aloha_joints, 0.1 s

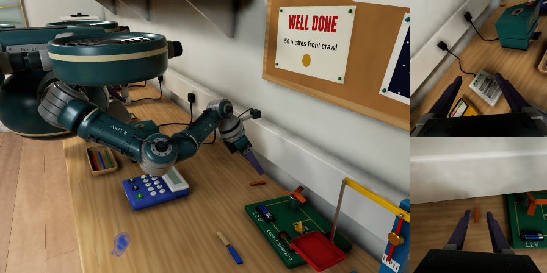R joints 53 36 -40 81 36 -82 -143, 514 -275 68, 52 -11 -85, -21 -98 0, 38. L joints -28 18 72 134 94 -96 107, 223 323 123, 73 -40 -55, -66 -63 -41, 80. Torso joints 456. Camera 18 -933 537, 40 82 -41, 90 -44 0
[-0.482, 0.306, 1.251, 2.332, 1.642, -1.678, 1.875, 1.00, 0.918, 0.634, -0.700, 1.422, 0.629, -1.425, -2.496, 0.48, 0.456]

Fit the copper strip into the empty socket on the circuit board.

[-0.482, 0.303, 1.249, 2.331, 1.640, -1.678, 1.871, 1.00, 0.886, 0.642, -0.704, 1.448, 0.601, -1.391, -2.475, 0.48, 0.456]
